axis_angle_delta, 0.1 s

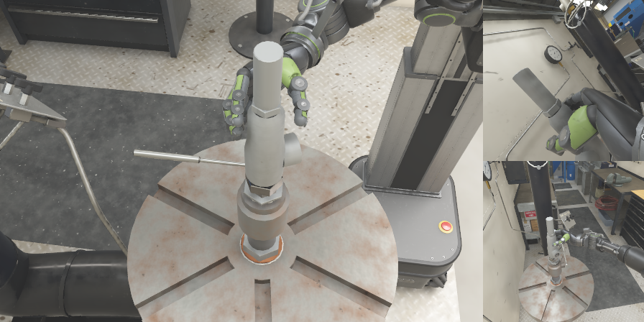R 512 -448 380, 97 23 -11, 23 -97 0, 66, tips 16 9 113, 25 90 112, 6 92 114, -11 92 111, -29 90 95. Camera 911 -417 868, -56 -9 -83, -14 99 -2

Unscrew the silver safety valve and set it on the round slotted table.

position: 0.2 -0.1 0.0; rotation: 0.01 0.00 -1.00 5.0; gripper: 6.5; thumb: 0.0 0.0 0.0; index: 0.0 0.1 0.0; middle: 0.0 0.0 0.0; ring: 0.0 0.0 0.0; little: 0.0 0.1 0.0
